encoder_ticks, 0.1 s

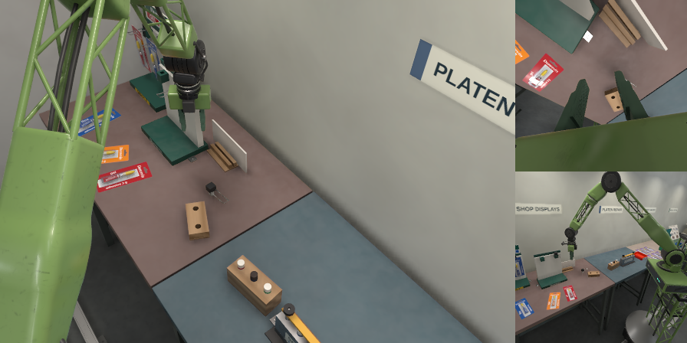R joints 10 47 103 0 31 -12, 857 -139 1003, 0 0 -100, 3 -100 0, 45. Torso joints 795. Base. Camera -130 -332 1844, 70 0 -72, 2 -100 1
2160,2578,3214,2046,2400,1916,45,795,0,0,2048

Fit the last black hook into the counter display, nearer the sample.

2177,2584,3260,2046,2347,1728,45,795,0,0,2048
